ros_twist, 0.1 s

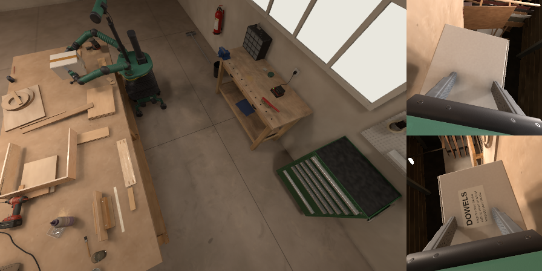R 701 -136 190, 47 88 -1, 0 -1 -100, 80. L 701 131 192, 47 -88 1, 0 1 100, 79. Base. Camera -127 2118 1493, -21 -40 -89, -92 40 4

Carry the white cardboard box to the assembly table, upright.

right_twist: {linear: {x: 0.075, y: 0.006, z: -0.145}, angular: {x: 0.06, y: 0.00, z: -0.19}}
right_gripper: {position: 0.080}
left_twist: {linear: {x: 0.076, y: 0.003, z: -0.149}, angular: {x: -0.01, y: -0.01, z: 0.17}}
left_gripper: {position: 0.080}
cmd_vel: {linear: {x: 0.000, y: 0.000}, angular: {z: 0.00}}
